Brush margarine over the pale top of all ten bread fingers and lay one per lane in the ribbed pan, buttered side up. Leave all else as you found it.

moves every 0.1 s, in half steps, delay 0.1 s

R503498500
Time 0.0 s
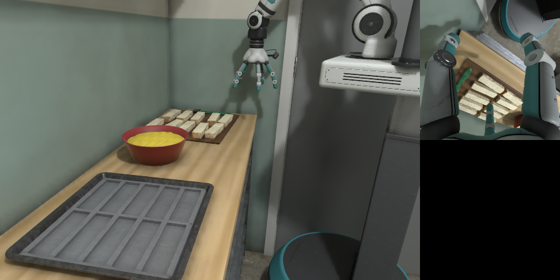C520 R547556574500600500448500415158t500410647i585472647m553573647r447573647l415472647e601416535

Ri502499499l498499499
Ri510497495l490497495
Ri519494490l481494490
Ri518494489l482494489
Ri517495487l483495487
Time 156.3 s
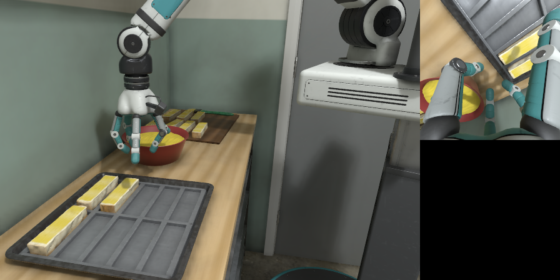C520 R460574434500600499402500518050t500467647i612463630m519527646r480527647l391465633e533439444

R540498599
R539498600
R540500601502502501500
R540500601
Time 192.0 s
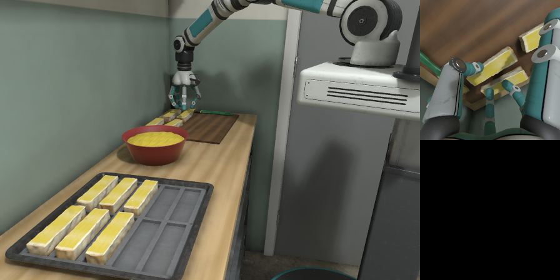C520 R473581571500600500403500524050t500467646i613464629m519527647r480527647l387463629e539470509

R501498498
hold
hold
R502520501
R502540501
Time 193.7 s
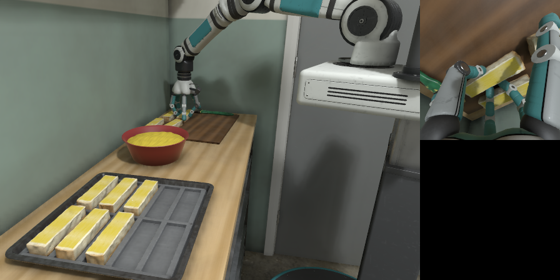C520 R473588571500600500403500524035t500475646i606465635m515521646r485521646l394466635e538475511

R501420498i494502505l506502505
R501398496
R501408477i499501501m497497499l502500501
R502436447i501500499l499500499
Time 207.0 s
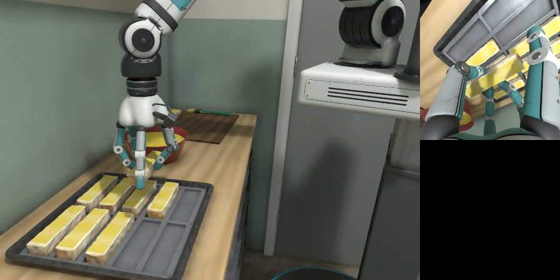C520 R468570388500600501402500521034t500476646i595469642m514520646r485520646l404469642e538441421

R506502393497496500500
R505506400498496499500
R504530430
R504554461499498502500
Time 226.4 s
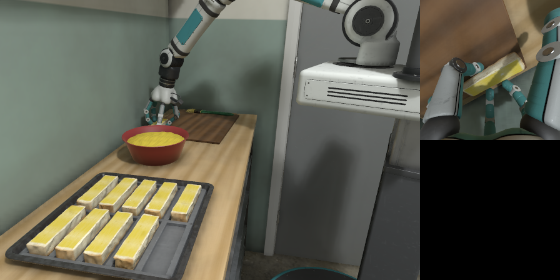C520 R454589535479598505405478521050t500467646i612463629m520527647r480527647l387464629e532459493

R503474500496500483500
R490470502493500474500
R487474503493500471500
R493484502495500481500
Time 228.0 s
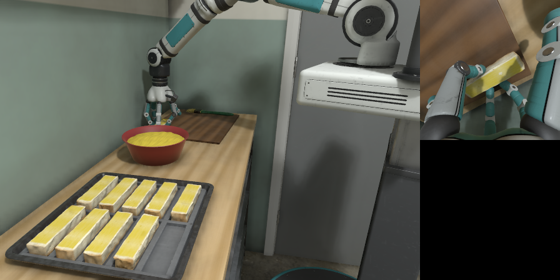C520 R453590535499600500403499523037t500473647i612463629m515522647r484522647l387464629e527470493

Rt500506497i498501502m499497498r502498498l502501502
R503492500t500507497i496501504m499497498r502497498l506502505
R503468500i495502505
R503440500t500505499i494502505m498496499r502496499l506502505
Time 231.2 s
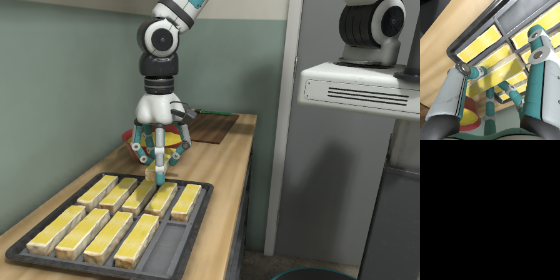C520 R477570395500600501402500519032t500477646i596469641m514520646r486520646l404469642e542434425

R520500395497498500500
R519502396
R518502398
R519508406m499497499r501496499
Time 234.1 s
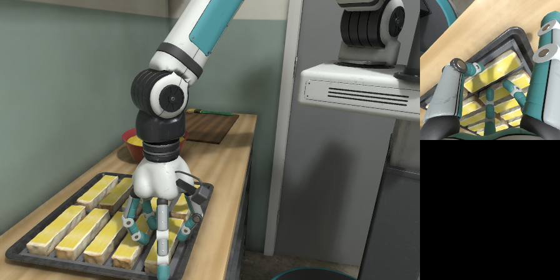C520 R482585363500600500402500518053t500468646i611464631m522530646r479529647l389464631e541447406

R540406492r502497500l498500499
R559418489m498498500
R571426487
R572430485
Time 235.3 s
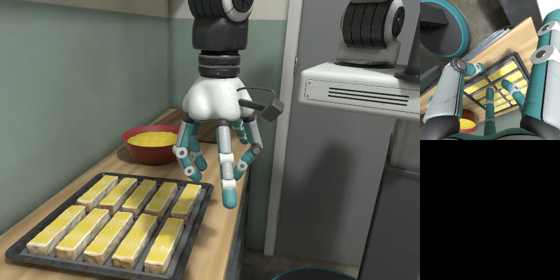C520 R504555358500600500402500518048t500468647i612464630m519526647r481526647l387464629e561426413

hold
hold
hold
hold
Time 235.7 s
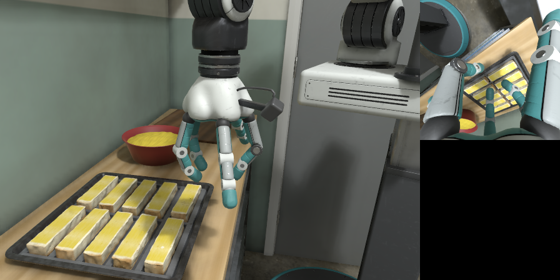C520 R504555358500600500402500518048t500468647i612464630m519526647r481526647l387464629e561426413

hold
hold
hold
hold
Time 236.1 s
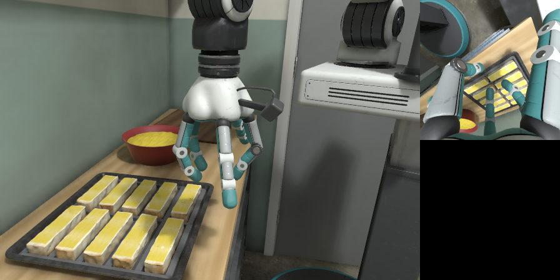C520 R504555358500600500402500518048t500468647i612464630m519526647r481526647l387464629e561426413

done
